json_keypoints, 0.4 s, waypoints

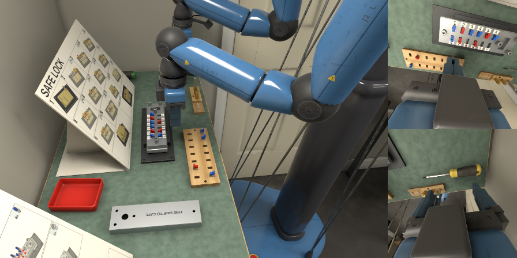R 330 -326 114, 0 0 -100, 0 -100 0, 94. L 385 -1 95, -1 0 -100, 0 -100 0, 5. Base. Camera 419 570 575, -11 -74 -67, -99 13 2
{"right": {"points": [330.2, -326.4, 233.6, 330.1, -269.4, 113.6, 330.1, -383.4, 113.7]}, "left": {"points": [386.0, -1.5, 214.9, 385.3, -13.6, 94.8, 385.3, 11.6, 94.9]}, "base": [0.0, 0.0, 0.000]}

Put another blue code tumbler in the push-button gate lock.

{"right": {"points": [329.4, -326.0, 234.0, 329.4, -269.0, 114.0, 329.4, -383.0, 113.9]}, "left": {"points": [425.5, -28.8, 215.1, 425.4, -39.0, 95.1, 425.4, -18.7, 95.1]}}
